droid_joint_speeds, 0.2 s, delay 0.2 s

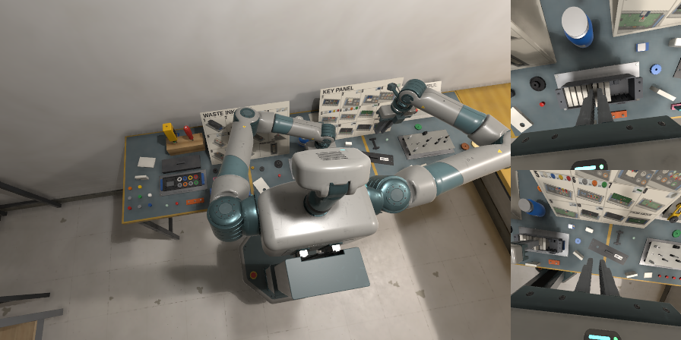R joints 113 84 -113 127 -89 88 -137, 415 -462 260, 0 0 -100, 0 -100 0, 16. L joints 73 -10 -103 95 -107 82 -73, 400 -194 72, 0 0 -100, 0 -100 0, 8. Torso joints 849. Base. Camera -93 177 1265, 38 -5 -92, -16 -99 -1

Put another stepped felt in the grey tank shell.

[0.00, 0.00, 0.00, 0.00, 0.00, 0.00, 0.00, 0.88, 0.00, 0.00, 0.00, 0.00, 0.00, 0.00, 0.00, 1.00, 0.000, 0.000, 0.000, 0.00]
